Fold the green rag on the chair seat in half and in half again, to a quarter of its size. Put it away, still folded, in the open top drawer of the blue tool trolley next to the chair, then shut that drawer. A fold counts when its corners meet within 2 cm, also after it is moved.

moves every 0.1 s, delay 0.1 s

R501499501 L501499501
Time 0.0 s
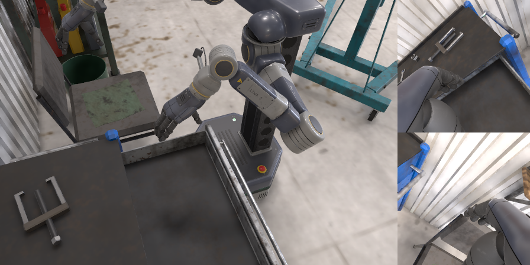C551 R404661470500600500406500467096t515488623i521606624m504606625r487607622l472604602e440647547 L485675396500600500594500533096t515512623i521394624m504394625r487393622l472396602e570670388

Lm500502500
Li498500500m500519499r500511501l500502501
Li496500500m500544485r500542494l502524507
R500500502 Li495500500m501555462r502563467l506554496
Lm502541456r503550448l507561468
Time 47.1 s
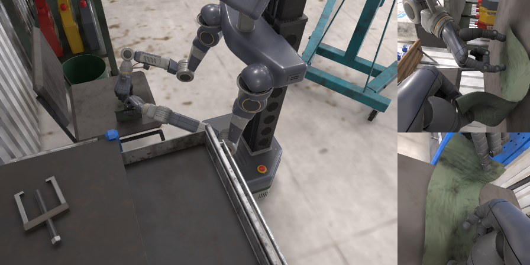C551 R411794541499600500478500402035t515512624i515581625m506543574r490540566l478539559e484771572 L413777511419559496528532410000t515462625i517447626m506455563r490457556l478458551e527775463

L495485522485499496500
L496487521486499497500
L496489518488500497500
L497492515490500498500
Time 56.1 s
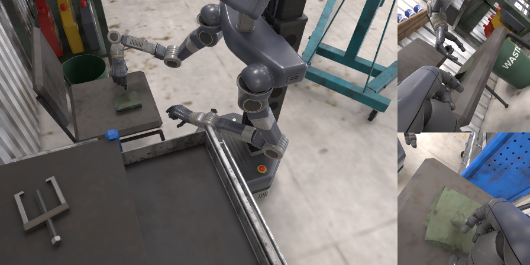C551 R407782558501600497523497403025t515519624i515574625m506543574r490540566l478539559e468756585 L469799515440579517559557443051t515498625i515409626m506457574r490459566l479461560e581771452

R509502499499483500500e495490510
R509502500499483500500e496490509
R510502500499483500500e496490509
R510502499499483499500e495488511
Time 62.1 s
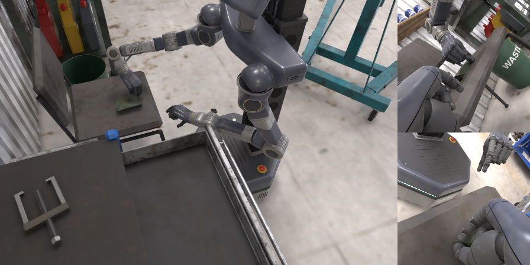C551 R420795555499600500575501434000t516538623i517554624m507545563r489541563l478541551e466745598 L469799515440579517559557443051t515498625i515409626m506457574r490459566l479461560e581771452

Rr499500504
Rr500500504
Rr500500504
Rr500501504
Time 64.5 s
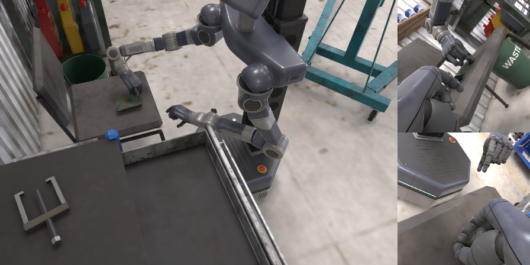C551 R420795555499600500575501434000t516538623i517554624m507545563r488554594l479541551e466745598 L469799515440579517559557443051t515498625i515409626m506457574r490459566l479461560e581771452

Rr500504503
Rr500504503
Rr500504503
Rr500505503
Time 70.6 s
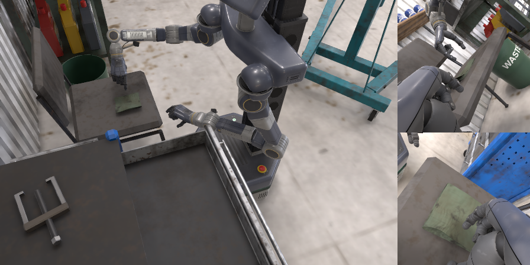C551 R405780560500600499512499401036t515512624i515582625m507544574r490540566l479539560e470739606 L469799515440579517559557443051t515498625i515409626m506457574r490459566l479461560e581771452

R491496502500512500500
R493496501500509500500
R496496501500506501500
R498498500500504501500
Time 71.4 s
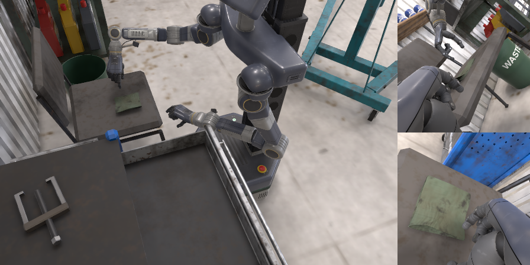C551 R401779560500600499497499400036t515512624i515582625m507544574r490540566l479539560e471741606 L469799515440579517559557443051t515498625i515409626m506457574r490459566l479461560e581771452

R508501484500494500500
R511502476500492500500
R513502471500490500500
R513502469500489500500
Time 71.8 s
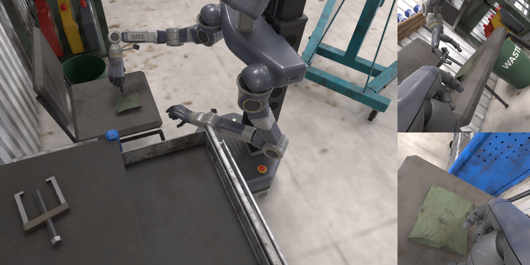C551 R405780551500600498508498400036t515512624i515582625m507544574r490540566l479539560e469743603 L469799515440579517559557443051t515498625i515409626m506457574r490459566l479461560e581771452

R513503469500489500500e493501491
R513506470500490500500e493501491
R513509472500491500500
R510515479500493500500
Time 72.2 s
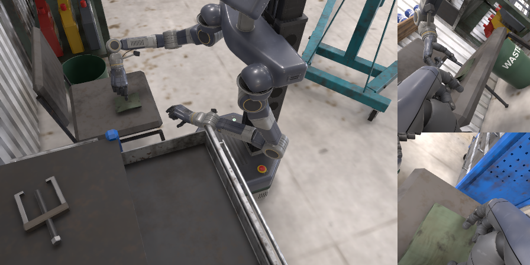C551 R411783538500600499524499403036t515512624i515582625m507544574r490540566l479539560e466744598 L469799515440579517559557443051t515498625i515409626m506457574r490459566l479461560e581771452

R506520487500495500500
R503520494
R501517498
R501512499
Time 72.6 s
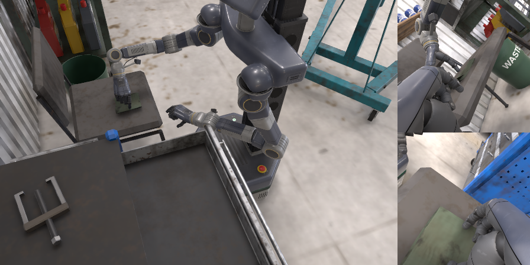C551 R412791534501600499528499404036t515512624i515582625m507544574r490540566l479539560e467747595 L469799515440579517559557443051t515498625i515409626m506457574r490459566l479461560e581771452

R501508500
R500504500
R500501500
hold
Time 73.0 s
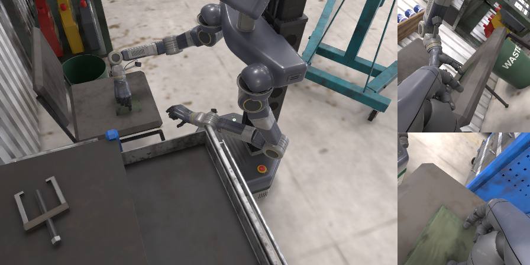C551 R412794534501600499528499404036t515512624i515582625m507544574r490540566l479539560e467748595 L469799515440578517559557443051t515498625i515409626m506457574r490459566l479461560e581771452

Ri500499500
hold
hold
Rt499501500
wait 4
R501501500
hold
R502502499500504500500
R503502498500508500500
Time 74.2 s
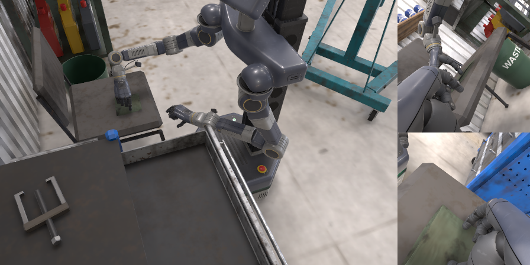C551 R412794534500600499526499403036t514512624i515581625m507544574r490540566l479539560e468749595 L469799515440579517559557443051t515498625i515409626m506457574r490459566l479461560e581771452

R505502496499513500500
R508502494499516500500
R510502493500518500500t502502501
R511502493500519500500t503502501
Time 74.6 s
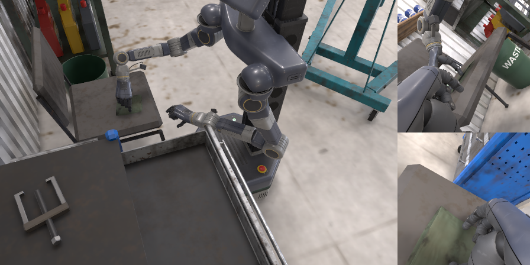C551 R415794532499600499504499400036t512511624i515580625m507544574r490540566l479539560e475754597 L469799515440579517559557443051t515498625i515409626m506457574r490459566l479461560e581771452

R511502493499519500500t504502501
R512502493499519499500
R513503492499519499500t505503500i501501500
R513503492499519500500
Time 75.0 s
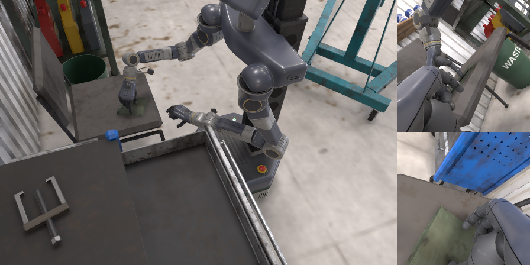C551 R419794529499600499476499403036t513512625i515581625m507544574r490540566l479539560e485760596 L469799515440579517559557443051t515498625i515409626m506457574r490459566l479461560e581771452

R513503492499519500500
R514503492499519500500t505502500
R514503493499519499500
R514503493499519499500i499500500
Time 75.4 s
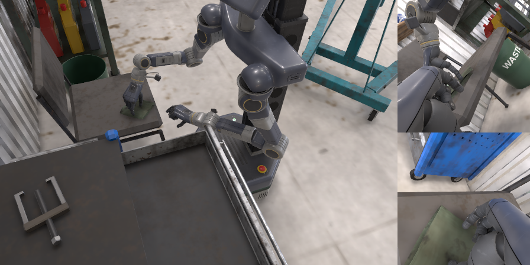C551 R424794526499600499450499413034t515514624i516582625m507544574r490540566l479539560e495767592 L469799515440578517559557443051t515498625i515409626m506457574r490459566l479461560e581771452

R515503493500519500500t504500500
R515503492500519500500
R515502492499519500500t504499500
R515502493499520500500t503499500
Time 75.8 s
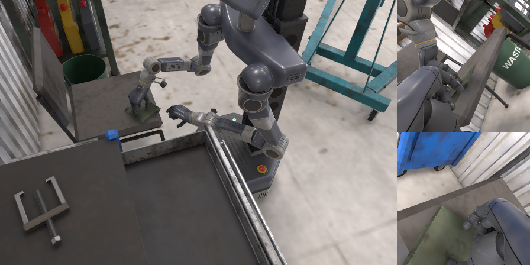C551 R430794523499600499428499431034t516514624i515582625m507544574r490540566l479539560e506774582 L469799515440578517559557443051t515498625i515409626m506457574r490459566l479461560e581771452

R515503493500520500500t503498500i500499500
R514502493500519500500
R512502494500516500500t502498501
R511502495499514500500
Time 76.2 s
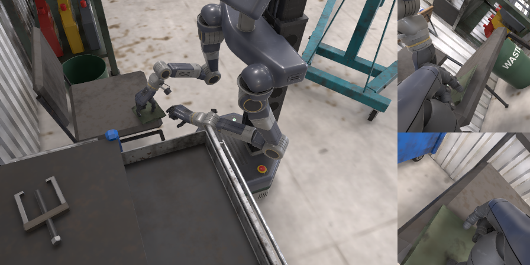C551 R436794520499600500412499453035t517513624i515582625m507544574r490540566l479539560e516776574 L469799515440578517559557443051t515498625i515409626m506457574r490459566l479461560e581771452

R509502496499511500500
R507503498500508500500t501499501i501499500
R504503499
Rt501498500
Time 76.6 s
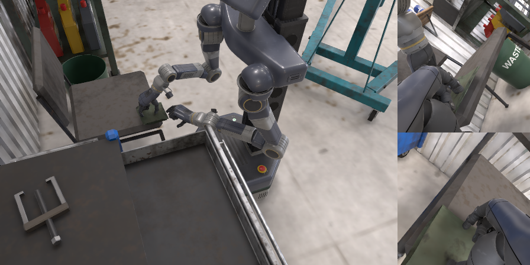C551 R439793519499600500407499463034t516513625i515581625m507544574r490540566l479539560e516776577 L469799515440578517559557443051t515498625i515409626m506457574r490459566l479461560e581771452

Rt501498500i500499500
Rt501497500
hold
Rt500497500 L500500500
Le503500507
hold
R500501501 Le504498509
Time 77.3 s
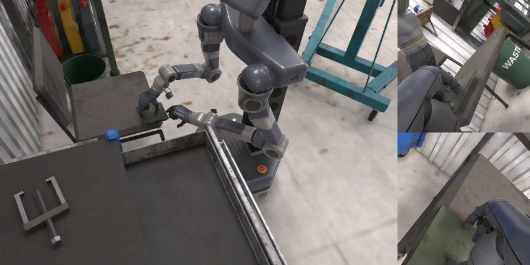C551 R439794519499600500407499463035t515513624i515581625m507544574r490540566l479539560e516776576 L469799515440579517559557443051t515498625i515409626m506457574r490459566l479461560e581771453

R498493501e497500498 L498500504501499501500
R496484503t500498500e496503488 L494500508503497501500
R493481508t499500500i500501500e500505478 L493500510505496501500
R490484512t500501500e502505473 L493500510505496502500
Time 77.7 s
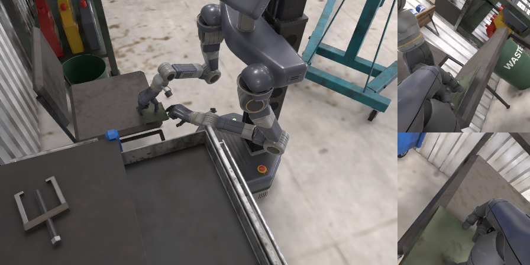C551 R438789520499600500407499463037t516510625i515581625m507544574r490540566l479539560e515777571 L467799517439577518560559446051t515498625i515409626m506457574r490459566l479461560e582771459

R490487515t500502500e495502487 L494500511505496502500
R487488519e484498509 L491500513506495503500
R479486528e474494526 L488501519508493503500
R474485534e471490533 L485501523510492503500
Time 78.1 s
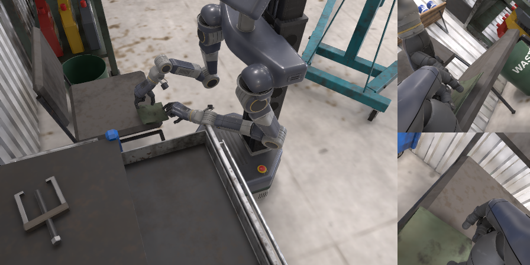C551 R432783527499600500407499463036t515512625i515581625m507544574r490540566l479539560e509777573 L463799523435574520561566456051t515498625i515409626m506457574r490459566l479461560e580770469

R474485536e474488532 L483500524511491504500
R474486536e478487529 L484500522511491504500
R474486536e480486527 L486499520510492504500
R476486534e482486523 L486499514507494504500
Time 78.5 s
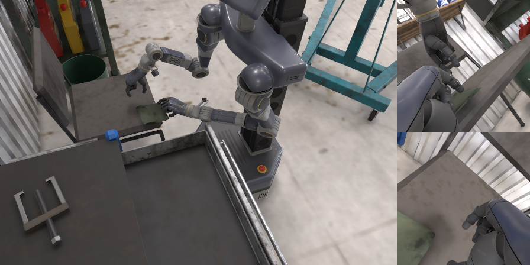C551 R420777543499600500407499463036t515512625i515581625m507544574r490540566l479539560e498771586 L455799533429567522563574475051t515498625i515409626m506457574r490459566l479461560e575769482

R479488529e486487519 L486500504
R483490523 L486500496
R487492518 L486499494501500500500
R492495512 L488499495
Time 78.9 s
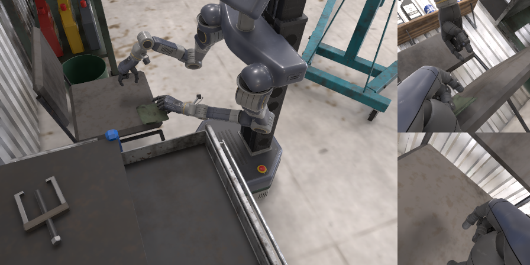C551 R411773555499600499407499463036t515512625i515581625m507544574r490540566l479539560e492766593 L449799535426564522561577481051t515498625i515409626m506457574r490459566l479461560e569771484

R497497506 L492500496
L496500498
hold
hold
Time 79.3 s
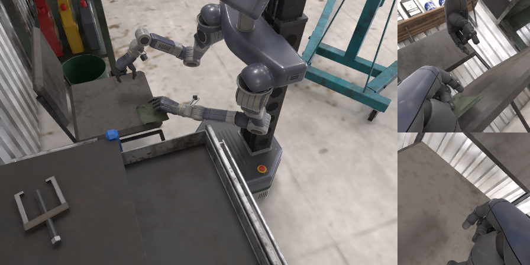C551 R410772558499600499407499463036t515512625i515581625m507544574r490540566l479539560e492765593 L445799534427564522562577482051t515498625i515409626m506457574r490459566l479461560e567771484

hold
L501498499t500496500i500504500
L502498499
L503497499t500496500i500504500
L503496499t500496500i500504500
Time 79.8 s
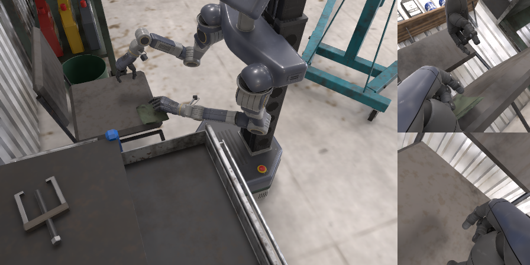C551 R410772558499600500407499463036t515512625i515581625m507544574r490540566l479539560e492765593 L446799533427564522562577482045t515494625i515412626m506457574r490459566l479461560e568771483

L503496499i500505500
L503497499t500497500
L502497499t500497500i500505500
L502496500t500497500i500505500
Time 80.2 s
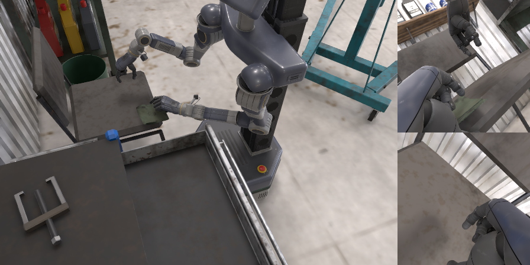C551 R410772558499600500407499463036t515512625i515581625m507544574r490540566l479539560e492765593 L447798533427564522562577482039t515491625i515418626m506457574r490459566l479461560e569771483

L502496500t500497500i500505500
L502497499t500497500i500505500
L502497498t500496500i500505500
L502496499t500496500i500505500
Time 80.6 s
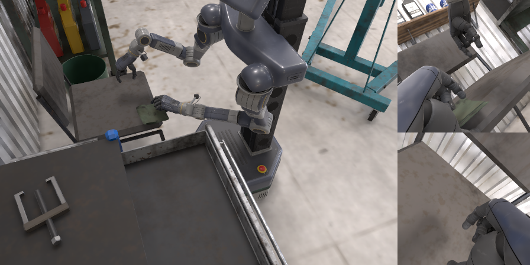C551 R410772558499600500407499463036t515512625i515581625m507544574r490540566l479539560e492765593 L447796533427564522562577482032t515487625i515424626m506457574r490459566l479461560e570770484

L502496499t500496500i500505500
L502496499t500496500i500505500
L502497499t500495500i500506500
L501497498t500495500i500506500
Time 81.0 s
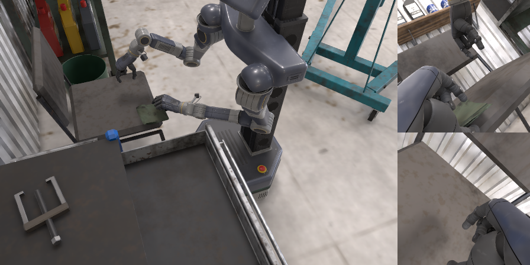C551 R410772558499600500407499463036t515512625i515581625m507544574r490540566l479539560e492765593 L448795532427564522562577482024t515482625i515430626m506457574r490459566l479461560e571770484

L501496498t500495500i500506500
L501496499t500495500i500506500
L501497499t500495500i500506500
L501497498t500495500i501506500
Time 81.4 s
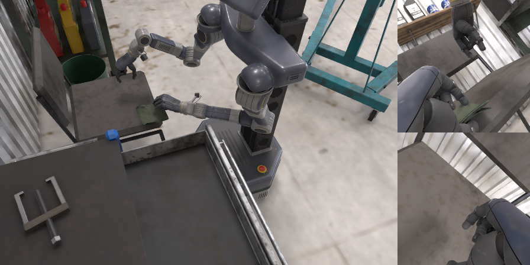C551 R410772558499600500407499463036t515512625i515581625m507544574r490540566l479539560e492765593 L448794532427564522562577482014t515476625i515438626m506457574r490459566l479461560e571770484

L501497498t500497500i501506500
L501497498t499500500i501506500
Li500506500
L501500499i500506499
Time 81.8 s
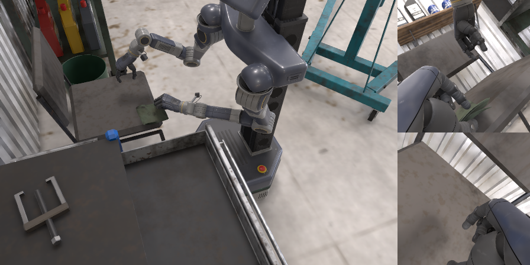C551 R410772558499600500407499463036t515512625i515581625m507544574r490540566l479539560e492765593 L448793531427564522562577482010t516475625i516445626m506457574r490459566l479461560e572770484

L502501499i501507499
L502502499i501506498
L502501499
hold
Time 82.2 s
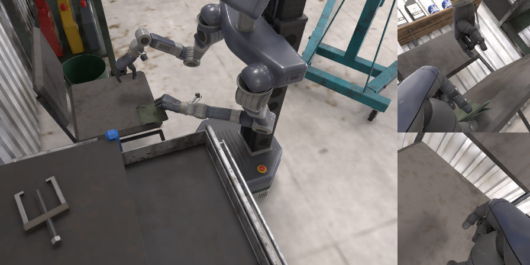C551 R410772558499600500407499463036t515512625i515581625m507544574r490540566l479539560e492765593 L449794531427564522562577482006t515476625i517452624m506457574r490459566l479461560e572770483

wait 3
L501499500t501491499
R501496500 L501496500t501484497i501506498m500500497r500500498l500500498
R501492500e500493500 L501493500t502479494i503512494r500500497l501500497e499494498
R500488499e501488500 L501489499t501484496i502511496m500500497e498489497
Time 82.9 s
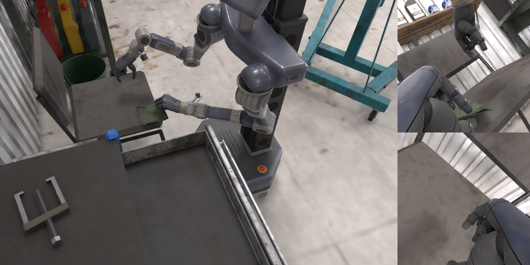C551 R410771558499600500407499463036t515512625i515581625m507544574r490540566l479539560e491764594 L449793531427564522562577482002t515471625i517451625m506457573r490459565l478461558e572769483

R500485499e501485500 L501486500t501487497i502510496m500500497r500500497l501499497e499485498
R501483500e501483500 L500483500t501490498i501509497m500500497r500500497e499483500
R501479500e500480500 L500479500t501486496i502512495m500500497l500500498e500480501
R501476500e499479501 L501476499t501484496m500500497r500500497l500500498e501478501
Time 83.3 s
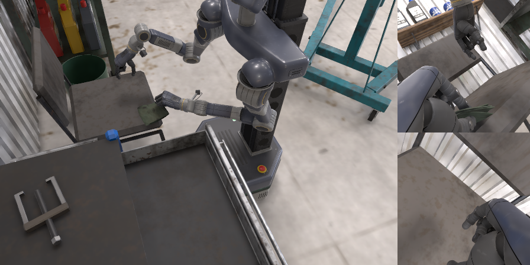C551 R410764558499600500407499463036t515512625i515581625m507544574r490540566l479539560e492756594 L449786531427564522562577482001t515470625i517452625m506456569r490459561l479460555e572761483

R501473499e497477502 L501473499m500500497l500500498e502478502
R501474499e498478501 L501475500i502513494m500500497r500499497l500499498e501478502
R501477500e499479500 L501477500m500500497l500499498e500479501
R501479500e500480500 L501479500i503514494m500499498e500480500
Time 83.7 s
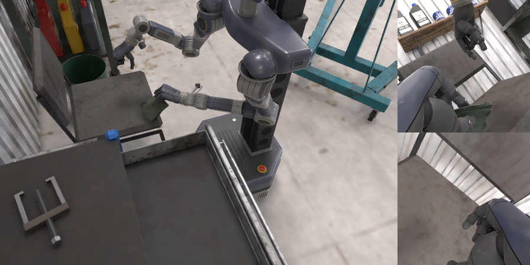C551 R410753558499600500407499463036t515512625i515581625m507544574r490540566l479539560e491746594 L449775531427564522562577482000t515468624i517450625m506456565r490459558l479460553e573751484

R500481500e501481500 L501481500t502486496m500499498r499499499l500499499e499481500
R500480499e501481500 L501480500t502485496i503515494m500499499e499480500
R501479499e500480500 L500479499e500480500
R501479499e501480500 L501479499r500499499e500480500
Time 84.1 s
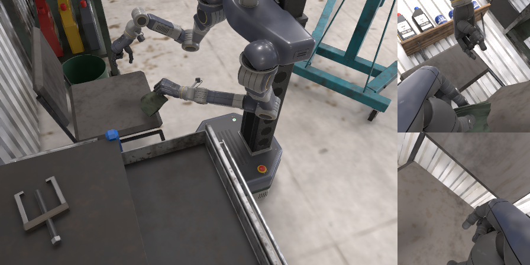C551 R409744558499600500407499463036t515512625i515581625m507544574r490540566l479539560e491737594 L449766531427564522562577482000t515467625i517450625m506455563r490458557l478459551e573743484

R501479500e500480500 L501479499i503516493e500480500
R501479500e501480500 L501479500t502485495e500480500
R501480500e501480500 L501480500e499480500
R501479499e500480500 L501479500e500480500
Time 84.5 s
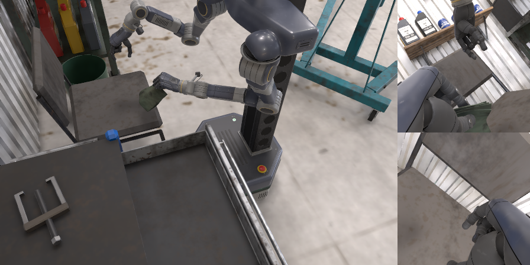C551 R409735558499600500407499463036t515512625i515581625m507544574r490540566l479539560e491728594 L449757531427564522562577482000t515467625i517450625m506455563r490457556l478458551e573734483

R501479499e500480500 L501479499t502484495i503517493e500480500
R501479500e500480500 L501480499e500480500
R501480500e501480500 L501480500e499480500
R501480499e501480499 L501480500t502483495i503517493e499480500
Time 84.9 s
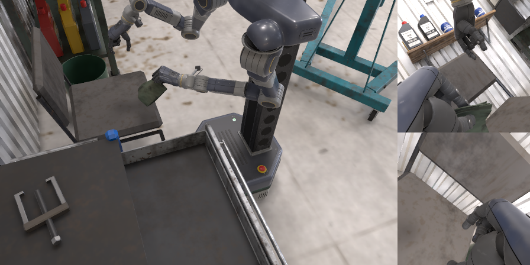C551 R410726558499600500407499463036t515512625i515581625m507544574r490540566l479539560e491720594 L449748531427564522562577482000t515468625i517451625m506455563r490457556l478458551e573725483

R501478499e500480500 L501479499t502482495e499479500
R501478500e500480500 L501479499t502482494e499480500
R501478500e500480500 L501478500t502481494i503517492e500480500
R501479499e500480500 L501479500e499480500
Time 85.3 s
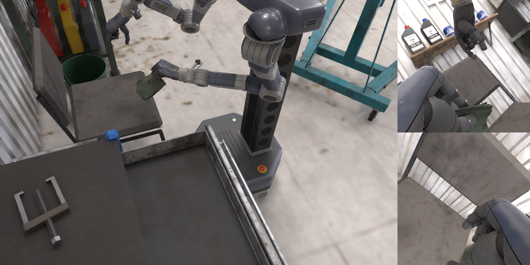C551 R410717558499600500407499463036t515512625i515581625m507544574r490540566l479539560e491711594 L449739531427564522562577482000t515468625i518451625m506455563r490457556l478458551e573716483

R501479499e500479500 L501479499i503518492e500479501
R501478500e500479500 L501479499e500479501
R501478500e500479500 L501478500t502481494e499480500
R501479499e500480500 L501479500e499480500
